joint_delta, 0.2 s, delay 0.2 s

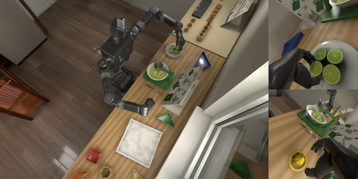R joints 91 42 -70 60 115 -97 -76, 549 -264 103, 0 0 -100, -16 99 0, 57, tips 15 11 125, 23 83 125, 6 83 125, -10 40 66, -21 39 60. L joints 74 90 -71 97 108 -56 -32, 436 466 35, 0 1 -100, -84 55 0, 41, tips 15 -18 124, 24 -76 125, 6 -72 125, -10 -43 57, -22 -42 53. Torso joints 244. Base. Camera 772 -598 1387, -29 27 -92, 80 59 -8

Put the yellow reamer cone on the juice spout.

R437532507561492553498501t500500500i500500500m500500500r501500500l500500500 L535497548497494421530485t500493499i500502500m500503499r500500500l500500500 B500500500
